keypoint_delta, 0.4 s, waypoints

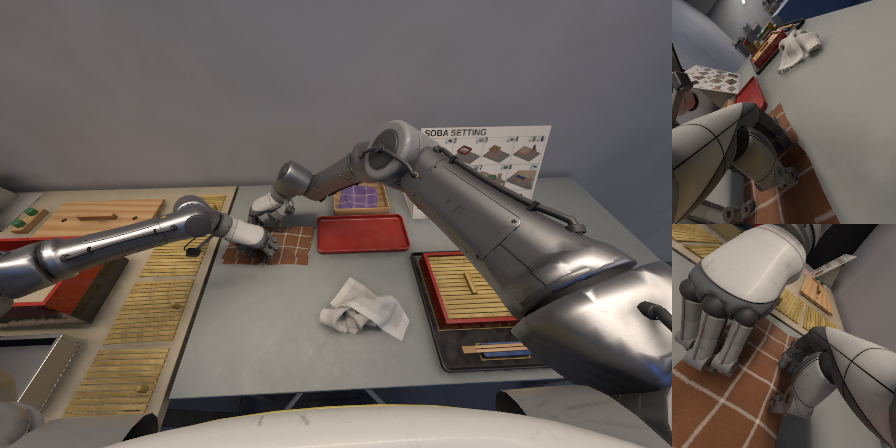R -228 616 491, -2 100 -3, -100 -1 1, 43, tips 14 20 134, 25 80 135, 6 80 135, -11 80 132. L -231 616 390, 3 99 14, -100 3 2, 31, tips 15 -26 134, 25 -75 135, 7 -73 135, -11 -74 131. Base. Head -3 50. Camera 1452, 0 77 64, 100 0 0

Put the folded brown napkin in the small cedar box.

R495505500494499500503499499t500502500i500500500m500501500r500500500 L494504501522499499476500500t502488500i500512500m500511500r500511500 B500500500 E500500
